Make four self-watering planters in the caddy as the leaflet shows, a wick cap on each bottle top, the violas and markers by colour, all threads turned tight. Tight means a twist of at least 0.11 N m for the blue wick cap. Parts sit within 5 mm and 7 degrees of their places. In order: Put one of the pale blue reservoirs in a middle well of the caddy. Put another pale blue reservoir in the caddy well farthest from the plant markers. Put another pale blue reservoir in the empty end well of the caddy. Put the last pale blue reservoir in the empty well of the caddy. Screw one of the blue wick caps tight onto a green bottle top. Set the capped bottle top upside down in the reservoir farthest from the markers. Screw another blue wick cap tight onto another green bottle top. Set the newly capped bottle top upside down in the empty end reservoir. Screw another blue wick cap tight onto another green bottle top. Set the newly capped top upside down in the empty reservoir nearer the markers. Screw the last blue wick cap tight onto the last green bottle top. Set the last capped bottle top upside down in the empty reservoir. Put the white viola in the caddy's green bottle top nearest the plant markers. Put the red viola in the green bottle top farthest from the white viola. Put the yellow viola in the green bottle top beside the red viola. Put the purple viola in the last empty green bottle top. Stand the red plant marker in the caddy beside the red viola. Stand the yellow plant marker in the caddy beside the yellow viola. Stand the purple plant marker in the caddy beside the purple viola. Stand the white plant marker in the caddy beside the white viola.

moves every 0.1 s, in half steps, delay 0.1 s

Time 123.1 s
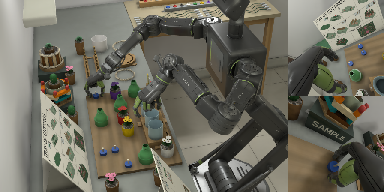C537 R422820690500600500400500505041t515518624i524575625m506575625r490540566l478540559e498751743 L492763582500600500589500545076t515499624i524408626m507408625r490460566l478461559e558736534

hold
Rt500505500i500495500m500495500
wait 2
Rt500504500i500495500m500495500
Rt500503500
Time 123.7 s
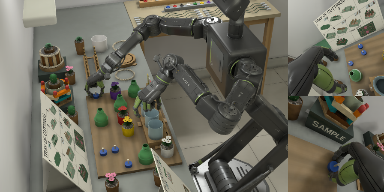C537 R422820690500600500400500505033t515522624i524571625m506571625r490540566l478540559e498751743 L492763582500600500589500545076t515499624i524408626m507408625r490460566l478461559e558736534

Rt500503500i500495500m500495500
Rt500499500i500495500m500495500
Rt499500500i500499500m500499500
Rt501510498i499497499m500497499r500500499l501500499
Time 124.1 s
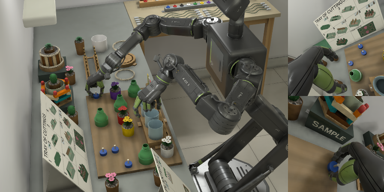C537 R422819690500600500400500505027t515524624i524566626m506566625r490540566l478540559e498751743 L492763582500600500589500545076t515499624i524408626m507408625r490460566l478461559e558736534

Rt502521495i499494498m500494497r500500497l501500497
Rt503526492i498490496m500490495
Rt502523493i498489497r500500497
R504490501t502523493i498487496m499488495r500500497l500500498
